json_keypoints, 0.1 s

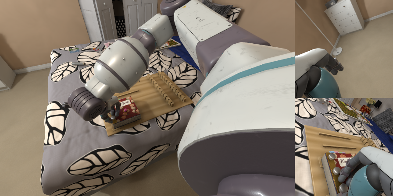R 550 -327 773, -1 0 -100, 23 -97 0, 24, tips 22 36 153, 34 80 154, 9 81 154. L 789 338 1073, 0 0 -100, -100 0 0, 119, tips 22 14 152, 30 -130 154, 6 -130 154. Base. Head -60 45. Camera 203 -70 1299, 35 -61 -71, -87 -50 0
{"right": {"points": [551.6, -326.4, 892.5, 545.2, -305.2, 772.5, 555.2, -348.4, 772.5], "thumb": [21.7, 35.7, 153.1], "index": [33.8, 80.2, 154.4], "middle": [8.7, 80.8, 153.7]}, "left": {"points": [789.4, 338.6, 1193.2, 719.8, 338.5, 1073.2, 858.8, 338.5, 1073.1], "thumb": [21.5, 13.7, 151.9], "index": [29.9, -129.6, 153.6], "middle": [5.8, -130.1, 154.5]}, "base": [0.0, 0.0, 0.000], "head": [-1.048, 0.784]}

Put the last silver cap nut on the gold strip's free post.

{"right": {"points": [550.3, -329.7, 893.5, 533.8, -313.4, 773.7, 563.3, -346.7, 773.4], "thumb": [21.8, 35.4, 153.2], "index": [33.8, 80.4, 154.4], "middle": [8.7, 80.9, 154.0]}, "left": {"points": [788.4, 338.3, 1194.2, 719.0, 338.3, 1074.2, 858.0, 338.3, 1074.2]}, "base": [-0.1, 0.0, 0.000], "head": [-1.046, 0.785]}
